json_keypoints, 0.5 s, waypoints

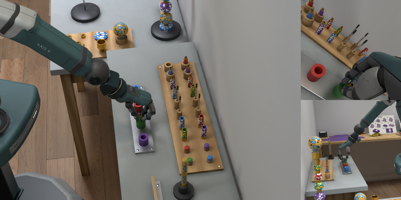R 503 143 45, 0 0 -100, 96 28 0, 4, tips 16 37 124, 24 54 125, 6 59 125. Base. Camera 835 -831 1210, -20 65 -73, 96 27 -2
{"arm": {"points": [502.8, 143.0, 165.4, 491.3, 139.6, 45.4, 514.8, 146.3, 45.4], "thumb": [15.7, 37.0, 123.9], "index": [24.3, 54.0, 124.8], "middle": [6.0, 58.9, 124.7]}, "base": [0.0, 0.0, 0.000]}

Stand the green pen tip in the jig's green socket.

{"arm": {"points": [502.9, 143.1, 164.7, 487.5, 138.5, 44.6, 518.7, 147.5, 44.7], "thumb": [15.7, 34.0, 123.9], "index": [24.4, 60.4, 124.7], "middle": [7.0, 61.9, 124.7]}, "base": [0.1, 0.0, 0.000]}
